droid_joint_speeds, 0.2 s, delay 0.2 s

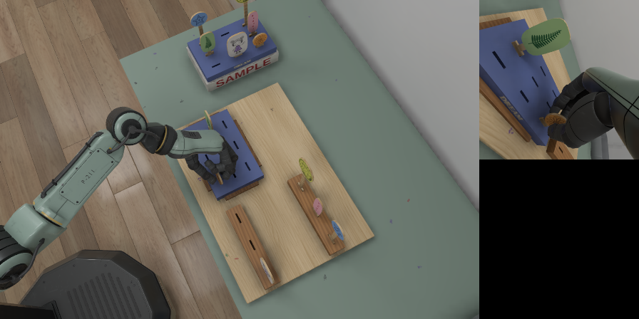R joints -23 9 88 -43 -71 17, 622 63 869, 3 -55 -84, 100 0 4, 13, tips 19 40 149, 31 72 150, 8 72 150, -13 49 79. Torso joints 741. Camera 543 -293 1846, 14 35 -93, 88 -47 -4

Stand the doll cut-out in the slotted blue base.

[0.23, -0.09, 0.35, 0.15, -0.04, -0.36, 0.88, 0.000, 0.000, 0.000, 0.000, 0.000, 0.000, 0.000, 0.000, 0.000, 0.000, 0.000, 0.000, 0.000]
